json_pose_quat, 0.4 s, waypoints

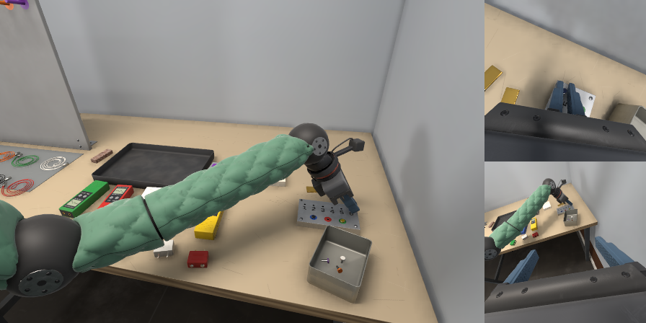R 572 -109 276, 57 66 -49, 74 -67 -3, 110. L 996 279 32, 53 -26 -81, -44 -90 0, 9. Camera 559 -88 479, 33 79 -52, 92 -40 -3
{"right": {"position": [0.572, -0.109, 0.276], "rotation": [0.215, -0.791, -0.346, -0.456], "gripper": 0.110}, "left": {"position": [0.996, 0.279, 0.032], "rotation": [0.069, 0.926, -0.215, 0.302], "gripper": 0.009}}

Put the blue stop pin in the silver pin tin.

{"right": {"rotation": [0.215, -0.791, -0.346, -0.457]}, "left": {"position": [0.991, 0.276, 0.063], "rotation": [0.071, 0.924, -0.228, 0.298], "gripper": 0.006}}
